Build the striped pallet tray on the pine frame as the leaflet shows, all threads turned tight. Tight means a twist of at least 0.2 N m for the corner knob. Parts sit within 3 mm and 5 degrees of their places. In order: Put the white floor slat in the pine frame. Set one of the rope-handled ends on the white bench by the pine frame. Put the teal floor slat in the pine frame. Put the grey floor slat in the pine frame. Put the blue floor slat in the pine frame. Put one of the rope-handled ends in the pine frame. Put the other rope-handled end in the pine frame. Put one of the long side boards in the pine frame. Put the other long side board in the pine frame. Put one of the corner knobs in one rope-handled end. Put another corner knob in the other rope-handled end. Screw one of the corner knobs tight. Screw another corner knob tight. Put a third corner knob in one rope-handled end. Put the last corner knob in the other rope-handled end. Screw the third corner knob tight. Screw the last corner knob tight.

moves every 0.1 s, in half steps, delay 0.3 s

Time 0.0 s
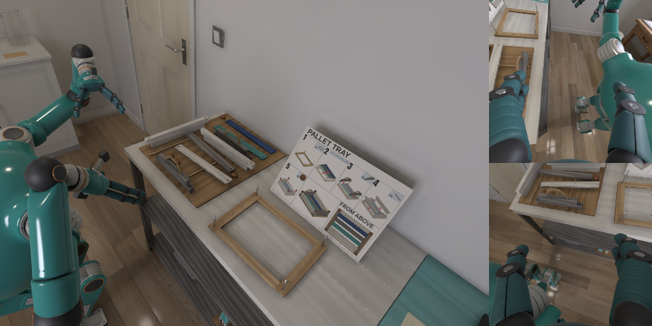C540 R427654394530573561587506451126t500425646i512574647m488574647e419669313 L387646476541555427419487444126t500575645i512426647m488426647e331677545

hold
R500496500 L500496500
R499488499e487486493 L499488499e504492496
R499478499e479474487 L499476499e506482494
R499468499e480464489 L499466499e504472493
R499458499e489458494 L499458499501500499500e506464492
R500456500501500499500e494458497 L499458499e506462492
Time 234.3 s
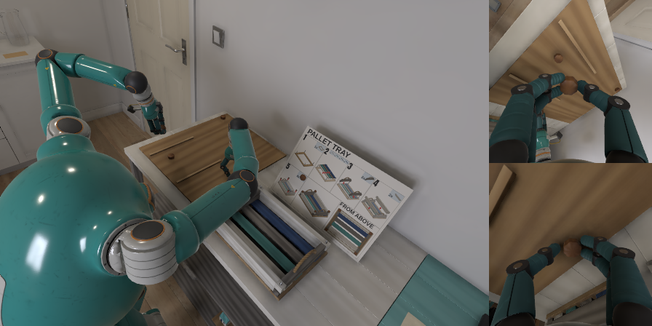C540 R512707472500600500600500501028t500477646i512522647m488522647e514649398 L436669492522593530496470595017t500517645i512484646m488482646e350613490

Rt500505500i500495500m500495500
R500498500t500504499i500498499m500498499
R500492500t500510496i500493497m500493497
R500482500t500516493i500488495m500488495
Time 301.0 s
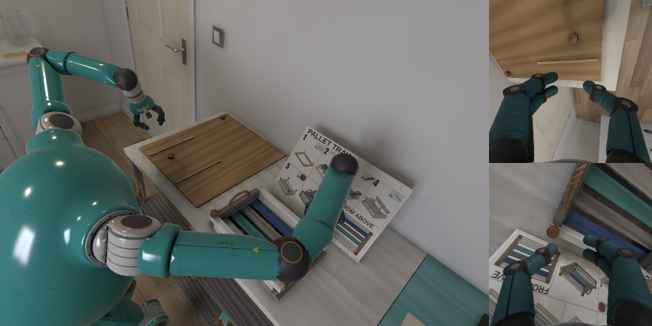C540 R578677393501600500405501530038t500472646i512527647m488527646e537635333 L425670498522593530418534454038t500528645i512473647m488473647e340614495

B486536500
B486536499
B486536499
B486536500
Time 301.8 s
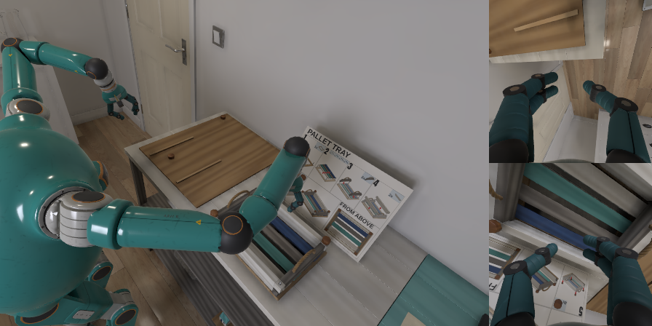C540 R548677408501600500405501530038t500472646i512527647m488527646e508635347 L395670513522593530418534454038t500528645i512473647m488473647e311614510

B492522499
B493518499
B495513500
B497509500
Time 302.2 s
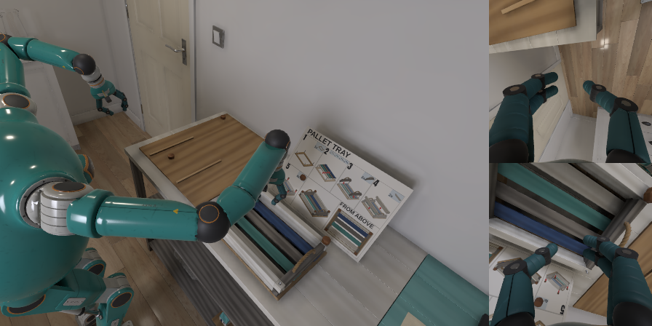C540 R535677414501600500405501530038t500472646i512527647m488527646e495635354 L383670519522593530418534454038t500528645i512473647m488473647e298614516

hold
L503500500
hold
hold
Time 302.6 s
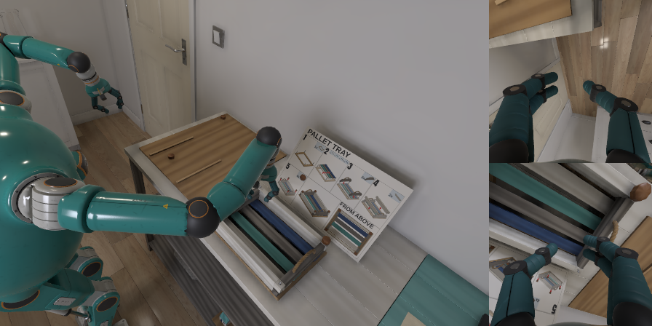C540 R531677416501600500405501530038t500472646i512527647m488527646e489635357 L379670522522593530418534454038t500528645i512473647m488473647e293614519

hold
R490494507501494496500t500501500i500499500
R483488514504488490500t500504499i500497500m500498500
R476484521507482487500t500501500i500499500m500501501
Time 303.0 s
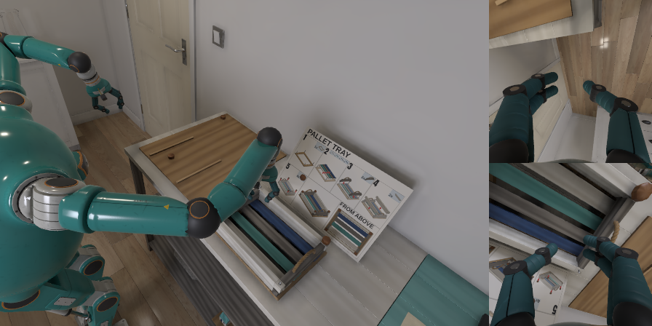C540 R531677416501600500405501530038t500472646i512527647m488527646e489635357 L379670522522593530418534454038t500528645i512473647m488473647e293614519

R467482527507476485500m500500501
R462482529507474482500
R460486534509472480500m500499500
R457492534509470480500
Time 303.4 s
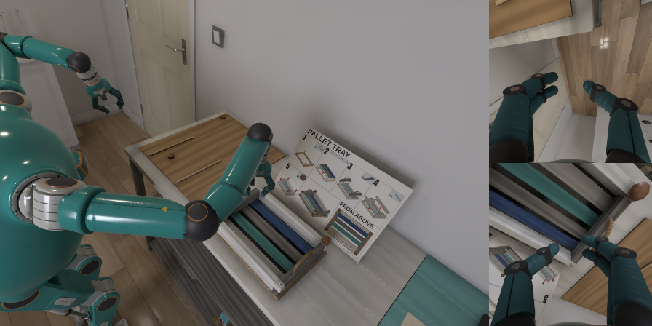C540 R527674420509600504402508520035t500474645i512525647m488527647e489635354 L379670522522593530418534454038t500528645i512473647m488473647e293614519

R457494534507470482500
R456496535507470485500
R456498538507470485500
R454500539504468484500
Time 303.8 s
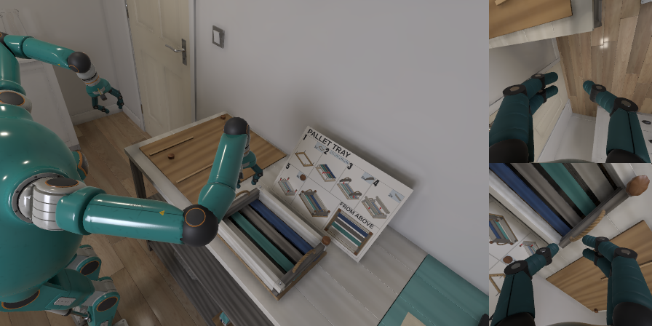C540 R518672427522597513403523500036t500473646i512526647m488526647e488634350 L379670522522593530418534454038t500528645i512473647m488473647e293614519

R453502538502468484500
R452504539500468489500
R452504542499466490500
R452506542497466491500
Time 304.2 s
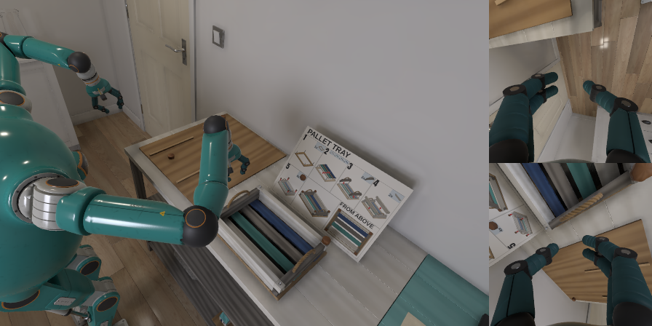C540 R508671436530593522409535478036t500473646i512526647m488526647e488635350 L379670522522593530418534454038t500528645i512473647m488473647e293614519

R450508541496466493500
R450510543494466494500
R450510543494466494500
R450510543494464494500
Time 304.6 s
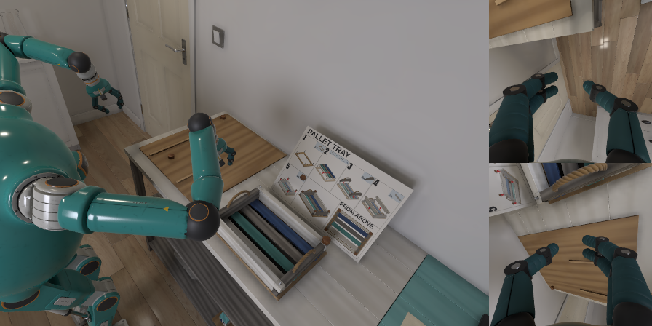C540 R498673445531591529420541455036t500473646i512526647m488526647e489637356 L379670522522593530418534454038t500528645i512473647m488473647e293614519

R449512542494464494500
R450512541496466493500
R452512542494466491500
R450514543494466491500
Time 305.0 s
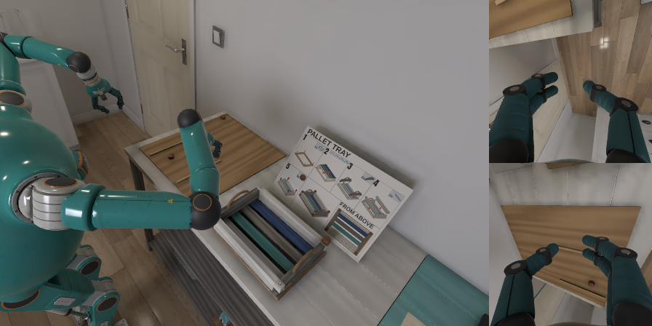C540 R487675455527591532438542434036t500473646i512526647m488526647e489639365 L379670522522593530418534454038t500528645i512473647m488473647e293614519

R450516543496466493500
R452514542494466494500
R450516541492466494500
R452518542490466496500e485498551
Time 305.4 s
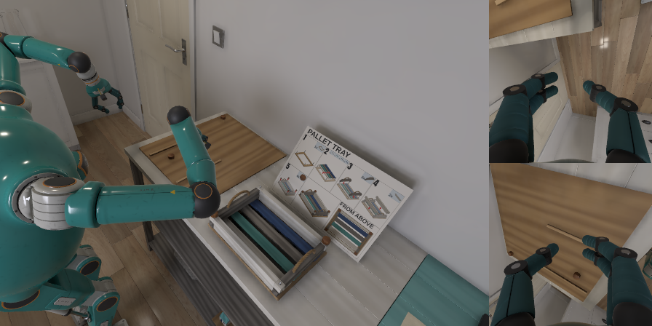C540 R476678464523591535460542419036t500473646i512526647m488526647e488641375 L379670522522593530418534454038t500528645i512473647m488473647e293614519

R453518541489466497500
R453518541487468498500
R454522539484470498500
R457522539483470500500
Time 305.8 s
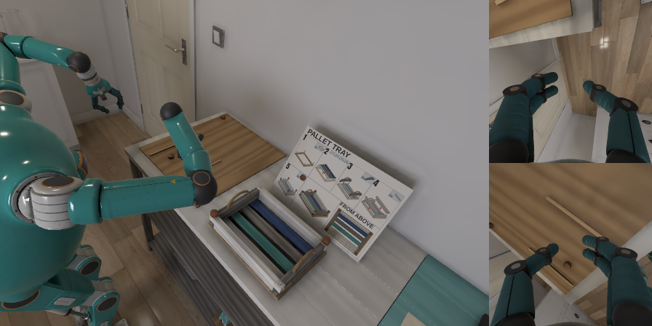C540 R465682474518592534484537408036t500473646i512526647m488526647e485642386 L379670522522593530418534454038t500528645i512473647m488473647e293614519

R459522538482470501500
R460524536480470503500
R462526535479472504500
R463528534479474504500
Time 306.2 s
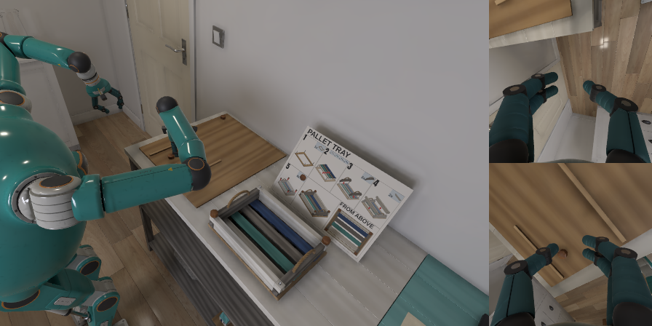C540 R455687482510596526507525403036t500473646i512526647m488526647e480642399 L379670522522593530418534454038t500528645i512473647m488473647e293614519

R464528532480474503500
R470528527483478503500
R474528522486482503500
R480524517489486503500
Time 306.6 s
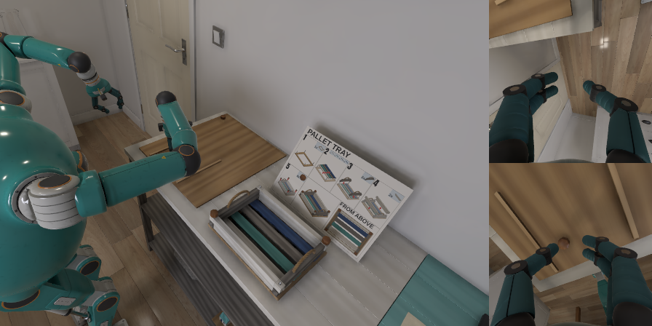C540 R446693490503599511527510404036t500473646i512526647m488526647e471642413 L379670522522593530418534454038t500528645i512473647m488473647e293614519

R486518511493490501500
R493508507497494500500
R499502501
R500500500500500500500
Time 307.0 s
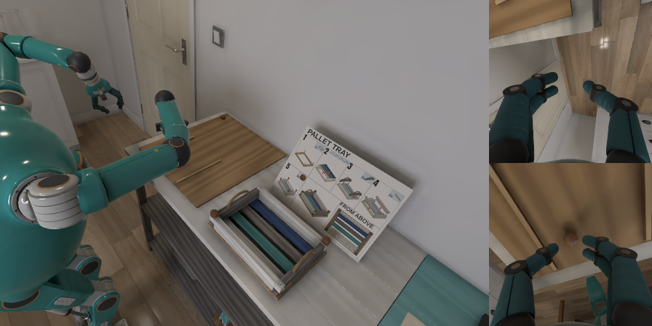C540 R441698495500600501539501408036t500473646i512526647m488526647e462644422 L379670522522593530418534454038t500528645i512473647m488473647e293614519

hold
hold
hold
hold
